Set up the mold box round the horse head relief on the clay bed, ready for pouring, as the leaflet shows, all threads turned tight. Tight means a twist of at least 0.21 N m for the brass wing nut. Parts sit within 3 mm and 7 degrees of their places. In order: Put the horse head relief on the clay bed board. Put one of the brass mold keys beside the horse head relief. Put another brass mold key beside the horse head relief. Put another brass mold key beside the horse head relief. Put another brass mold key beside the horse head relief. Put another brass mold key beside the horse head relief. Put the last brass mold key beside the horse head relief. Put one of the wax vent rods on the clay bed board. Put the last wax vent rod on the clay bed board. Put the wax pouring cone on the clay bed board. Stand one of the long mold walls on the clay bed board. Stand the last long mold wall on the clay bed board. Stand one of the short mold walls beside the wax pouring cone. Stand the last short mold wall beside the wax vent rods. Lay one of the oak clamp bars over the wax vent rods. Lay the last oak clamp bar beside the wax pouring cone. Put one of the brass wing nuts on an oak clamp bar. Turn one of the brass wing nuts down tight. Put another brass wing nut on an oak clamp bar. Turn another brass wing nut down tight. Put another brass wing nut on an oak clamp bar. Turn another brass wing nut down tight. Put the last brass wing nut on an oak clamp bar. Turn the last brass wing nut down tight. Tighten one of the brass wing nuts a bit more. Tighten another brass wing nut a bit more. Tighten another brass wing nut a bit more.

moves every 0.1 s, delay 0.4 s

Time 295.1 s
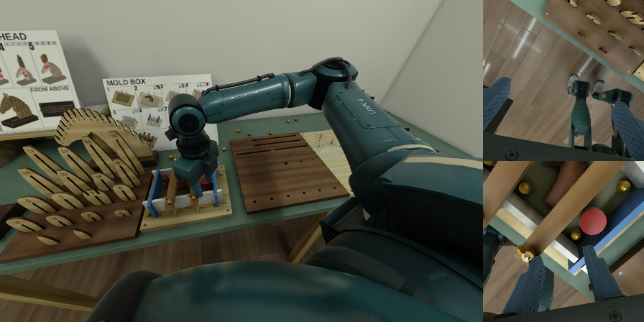C543 R473589318499600499541502591042e546529340 L377537274500600500586500552110e388488200 E469543

R481500501
R481500508e485497498
R485500512
R493500515
R500500515
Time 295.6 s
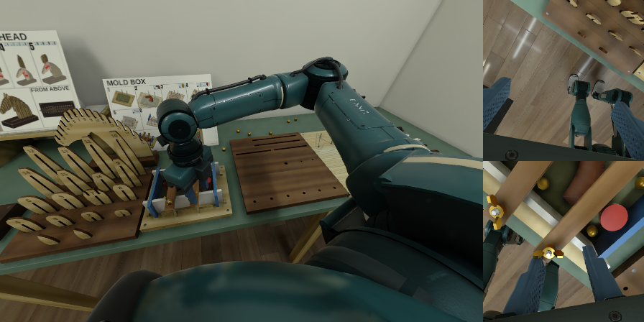C543 R470589313500600499541501591042e541528340 L377537274500600500586500552110e388488200 E469543

R507500512
R513501508
R518501503
R519501497
R517500490
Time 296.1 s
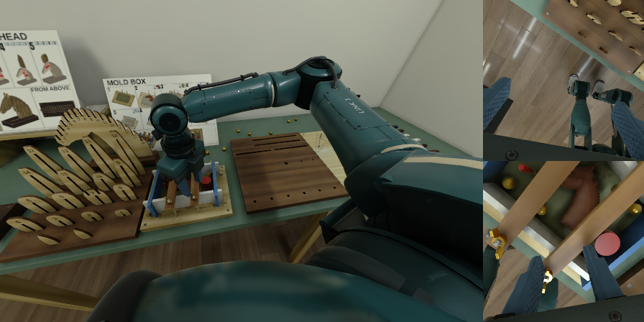C543 R465589319499600498540502591043e538528340 L377537274500600500586500552110e389488200 E469543

R513500486
R505500485
R498500486
R491500487
R485500490
